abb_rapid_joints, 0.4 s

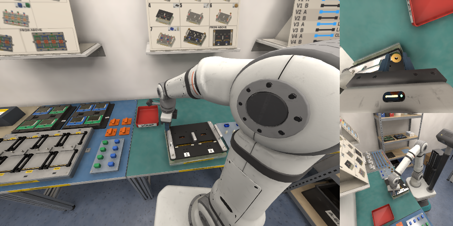R joints -29 3 121 0 56 -56, 402 189 81, 1 0 -100, 100 -9 1, 34. Torso joints 312. Base. Camera 6 155 549, 73 4 -68, 6 -100 0
MoveAbsJ [-28.8,3.4,120.6,0.1,55.6,-55.9], vmax, fine, tool0;
g_MoveTo 34.3;
Set_torso [312.0];
Set_base [0.0,0.0,0.0];

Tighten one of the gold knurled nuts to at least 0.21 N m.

MoveAbsJ [-29.0,3.5,120.6,-0.3,55.8,-103.9], vmax, fine, tool0;
